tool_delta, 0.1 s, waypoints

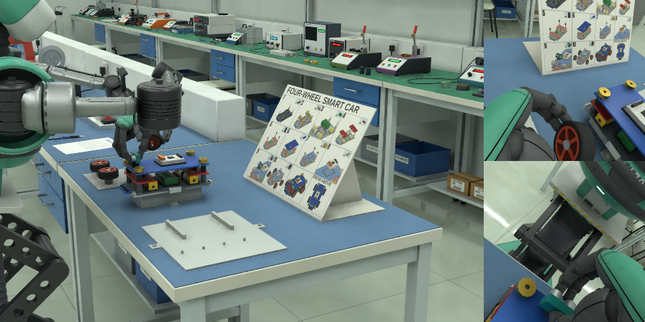R -281 451 1682, -2 100 0, -87 -2 -50, 16, tips 15 32 124, 23 63 125, 6 62 125, -10 43 56, -22 42 51. L -261 457 1891, 12 65 -75, -97 -10 -23, 51, tips 16 -12 124, 24 -79 125, 7 -78 125, -11 -42 56, -22 -42 51. Base. Camera 583, 0 27 96, 100 1 0

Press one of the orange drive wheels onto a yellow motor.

R500500504500500501486t502519494i499490497m500490496r500500500l501500500 L520488513512529487485t501477496i499512498m500510498r500500500l500500500 B500501500
